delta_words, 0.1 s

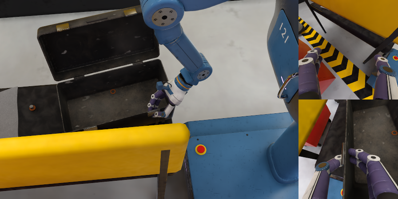R 6 1017 499, -60 73 -33, -32 16 93, 0, tips 0 -8 144, 12 7 146, -12 9 146. L -14 936 65, -57 66 49, 70 9 71, 126, tips 0 75 145, 12 -74 147, -12 -74 147. Camera 1117, -1 88 48, 100 1 0

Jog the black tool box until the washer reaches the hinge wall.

R right 2 up 9 away 2 tipaway 0 open 1t500498500i500502500m500502500 L right 0 tipaway 0
